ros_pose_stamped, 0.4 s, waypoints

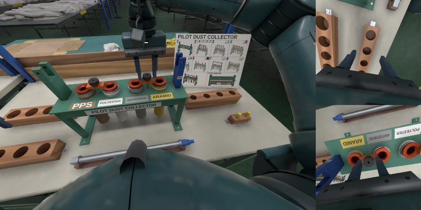R 425 -29 253, 0 0 -100, -4 100 0, 39. L 316 430 164, 1 0 -100, -100 0 -1, 70. Base. Head -10 48. Camera 107 -13 452, 66 -11 -75, -17 -99 0
right_pose: {position: {x: 0.4253, y: -0.0293, z: 0.2527}, orientation: {x: 0.020, y: -1.000, z: 0.000, w: 0.002}}
right_gripper: {position: 0.0393}
left_pose: {position: {x: 0.3159, y: 0.4299, z: 0.1638}, orientation: {x: -0.706, y: 0.708, z: -0.003, w: 0.003}}
left_gripper: {position: 0.0699}
base: {forward: 0.0000, left: 0.0000, turn_left: 0.000}
head: {pan: -0.167, tilt: 0.842}

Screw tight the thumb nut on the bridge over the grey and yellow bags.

right_pose: {position: {x: 0.4251, y: -0.0293, z: 0.2526}, orientation: {x: 0.190, y: -0.982, z: 0.000, w: 0.001}}
left_pose: {position: {x: 0.3158, y: 0.4302, z: 0.1637}, orientation: {x: -0.706, y: 0.708, z: -0.001, w: -0.001}}
base: {forward: 0.0000, left: 0.0001, turn_left: 0.000}
